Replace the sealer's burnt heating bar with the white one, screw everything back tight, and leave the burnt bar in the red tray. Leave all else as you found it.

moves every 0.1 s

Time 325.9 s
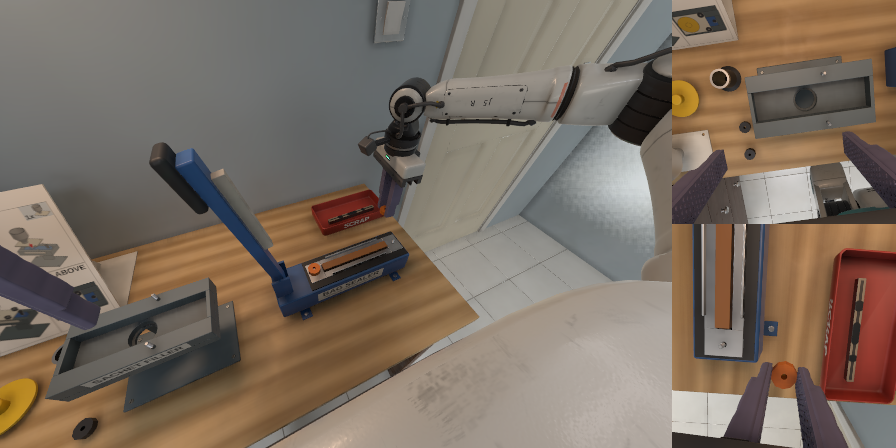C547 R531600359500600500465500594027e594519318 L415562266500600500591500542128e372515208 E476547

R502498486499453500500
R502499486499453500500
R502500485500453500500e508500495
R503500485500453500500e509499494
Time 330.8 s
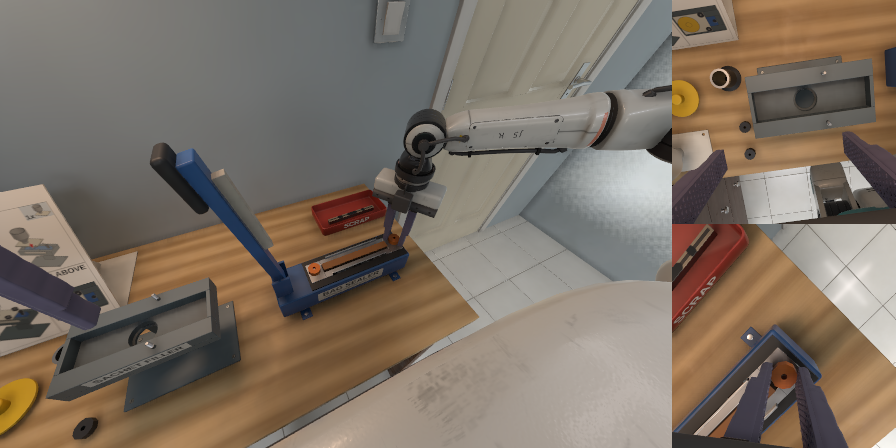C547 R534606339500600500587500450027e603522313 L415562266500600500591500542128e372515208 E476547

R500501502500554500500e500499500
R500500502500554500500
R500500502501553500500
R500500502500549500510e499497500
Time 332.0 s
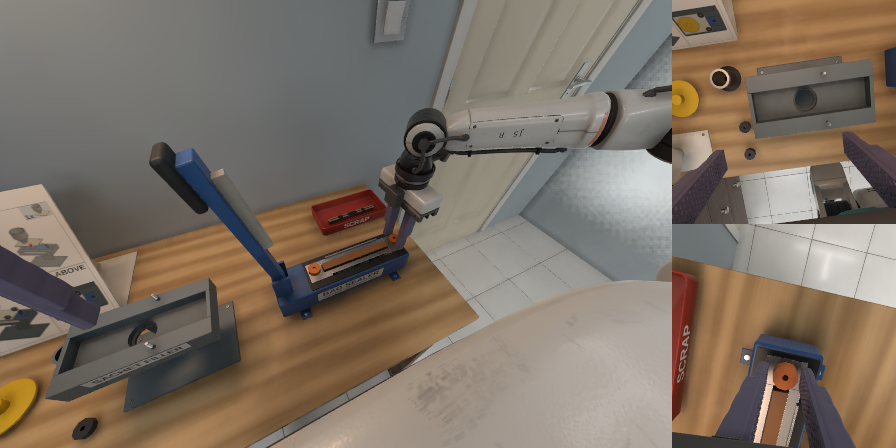C547 R534606339500600500557500418035e603522313 L415562266500600500591500542128e372515208 E476547

R500500500501446500500
R499500500500446500500
R500501500500446500500
R500500500500446500500e500499500
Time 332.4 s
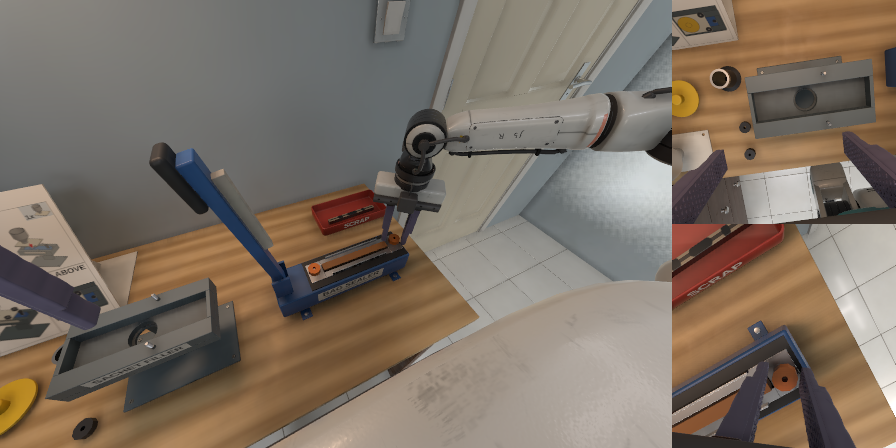C547 R534607339500600500599500486035e603523313 L415562266500600500591500542128e372515208 E476547

R500500500500446500500
R500500500500446500500
R501500500500447500500
R500500500500447500500e500500500
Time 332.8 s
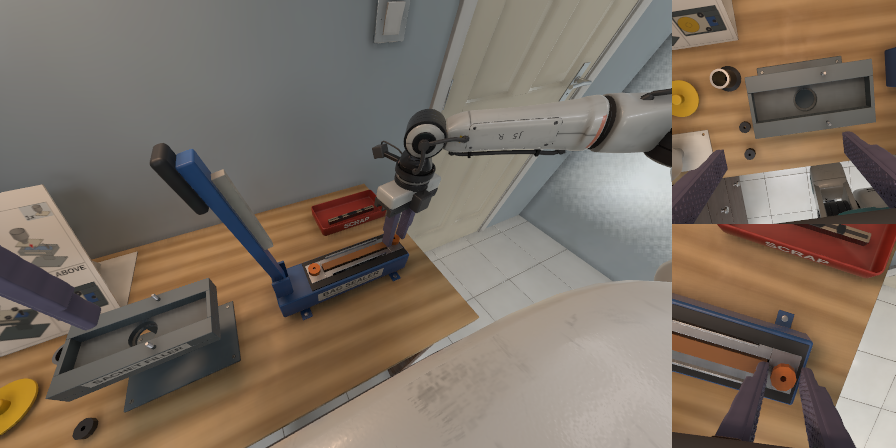C547 R534607339500600500578500563035e603523313 L415562266500600500591500542128e372515208 E476547

R500500500500446500500
R500500500500446500500
R500500500500446500500e500500500
R500500500500446500500
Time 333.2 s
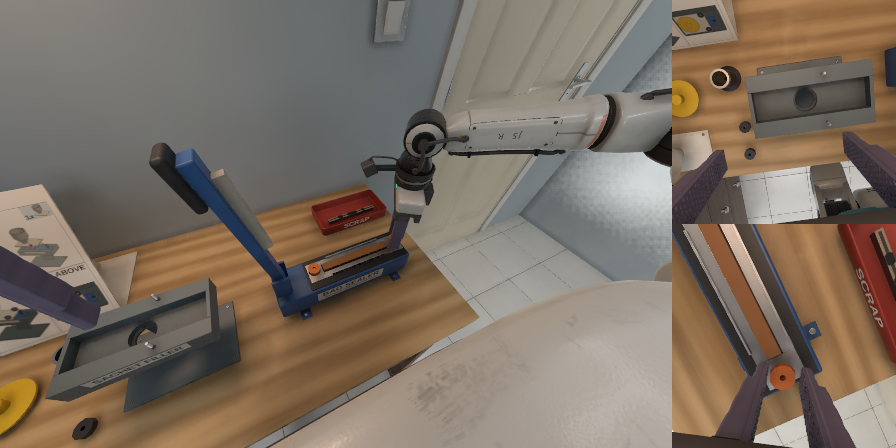C547 R534606339500600500506500600035e603523313 L415562266500600500591500542128e372515208 E476547

R500500500500446500500e500499500
R500500500500446500500
R499500500500446500500
R500500500500446500500e502501499
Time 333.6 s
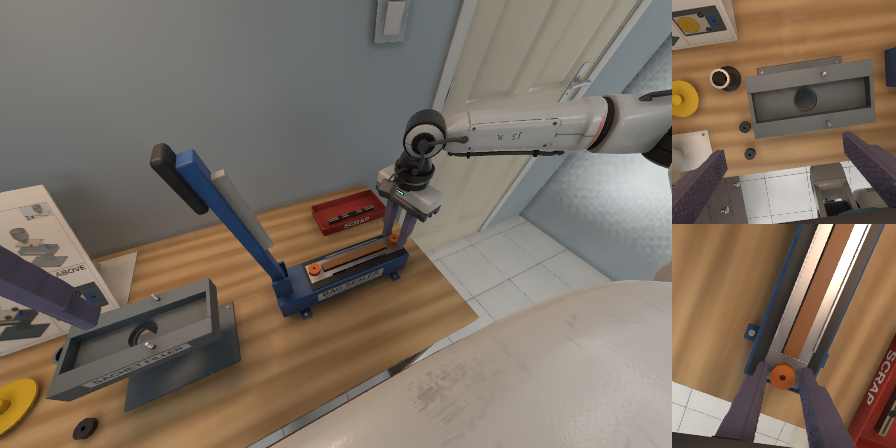C547 R534607339500600500431500572035e603524313 L415562266500600500591500542128e372515208 E476547

R500500500500446500500
R500500500500446500500e500499500
R500500500500446500500
R500500500500446500500
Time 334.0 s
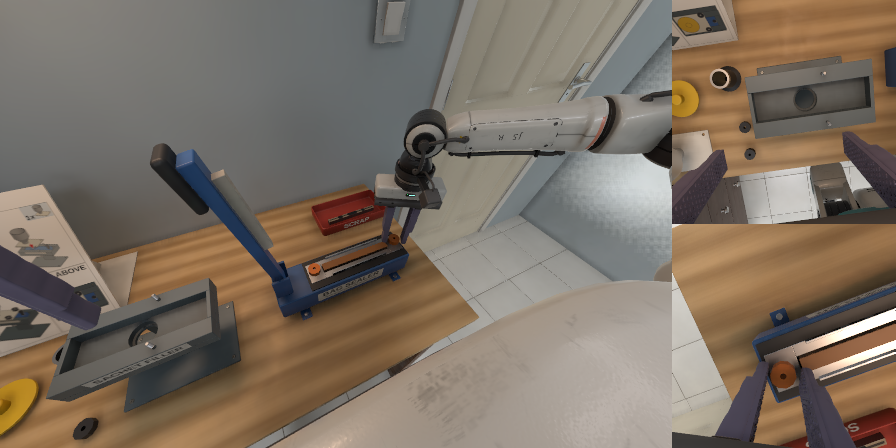C547 R534607339500600500400500498035e603524313 L415562266500600500591500542128e372515208 E476547

R500500500500447500500
R500500500500450500500e499497500
R500500500500469500500
R500500500500489500500
